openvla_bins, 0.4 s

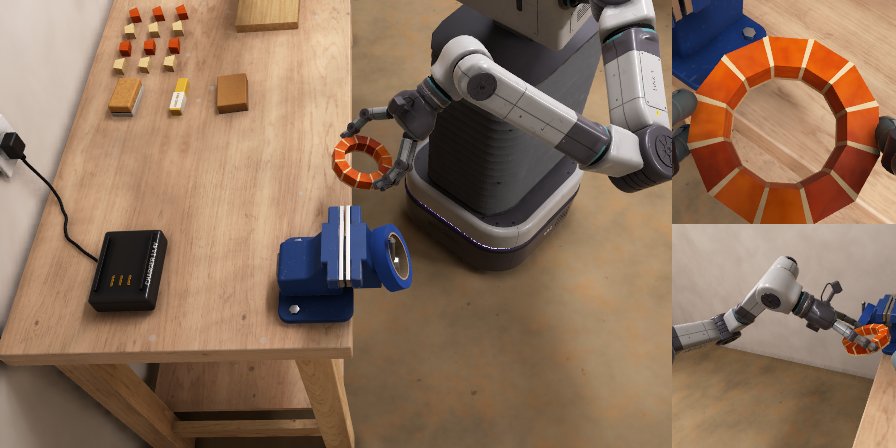R -8 -551 1162, 52 72 -46, -84 52 -13, 126, tips 0 -75 146, 12 74 147, -12 74 147. L 53 -117 1123, -69 63 37, -51 -78 37, 100, tips 0 60 146, 12 -57 147, -12 -58 147. Camera 978, -8 -56 -82

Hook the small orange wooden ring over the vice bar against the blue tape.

128 128 128 128 128 128 255 128 128 128 128 128 128 128 128 128 172 152 86 127 85 164 172 128 128 128 128 128 128 128 128 128
